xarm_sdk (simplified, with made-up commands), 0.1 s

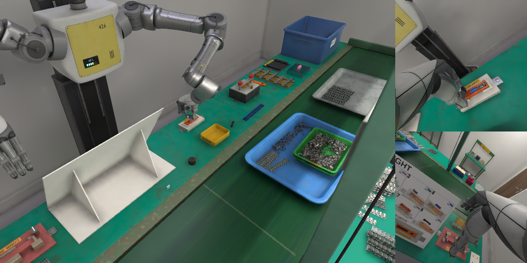R 494 -502 1049, 0 0 -100, 100 0 0, 104, tips 9 -10 133, 25 112 135, 7 113 135, -11 113 131. L 486 170 812, -4 1 -100, 100 3 -4, 1, tips 18 -38 122, 19 -63 124, 7 -47 71, -11 -45 64. Base. Camera 1193 -588 1552, -51 59 -62, 76 65 0
right.set_servo_cartesian([493.7, -502.2, 1049.0, -179.9, -0.1, 90.0])
right.set_gripper_position(850)
right.move_thumb(8.8, -10.0, 133.1)
right.move_index(24.9, 112.2, 134.9)
right.move_middle(6.5, 112.7, 135.3)
right.move_ring(-11.4, 113.1, 131.3)
left.set_servo_cartesian([485.7, 169.7, 812.3, -177.8, -0.6, 91.7])
left.set_gripper_position(8)
left.move_thumb(17.6, -38.1, 122.5)
left.move_index(19.0, -63.1, 123.6)
left.move_middle(7.2, -47.3, 71.4)
left.move_ring(-11.2, -44.5, 64.2)
base.move(0.0, 0.0, 0.0)

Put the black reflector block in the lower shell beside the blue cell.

right.set_servo_cartesian([493.5, -501.6, 1049.2, -179.8, -0.2, 90.0])
left.set_servo_cartesian([485.6, 163.9, 798.6, -178.0, -0.2, 91.7])
left.set_gripper_position(0)
left.move_thumb(17.5, -41.3, 121.2)
left.move_index(19.0, -60.2, 122.1)
left.move_middle(7.2, -47.4, 71.3)
left.move_ring(-11.2, -44.1, 64.4)
